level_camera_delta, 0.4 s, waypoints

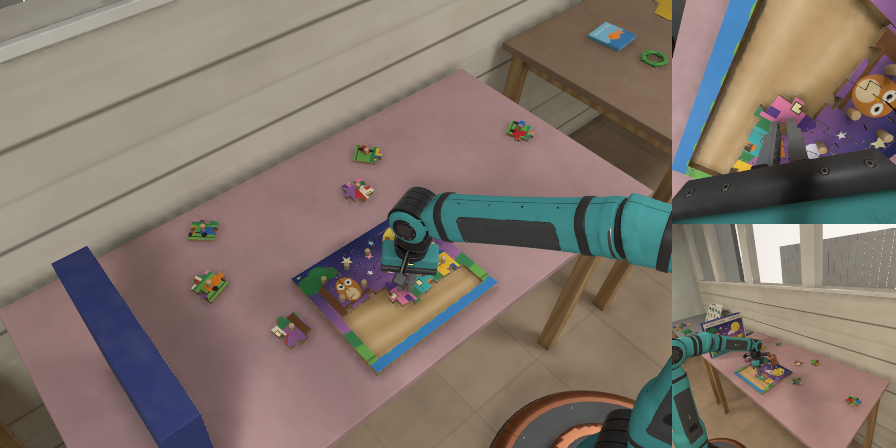R 151 1071 757, 0 100 0, -100 0 10, 11. Camera 1099, 0 76 66, 100 0 0

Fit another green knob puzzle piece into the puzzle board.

R500501500500500500515
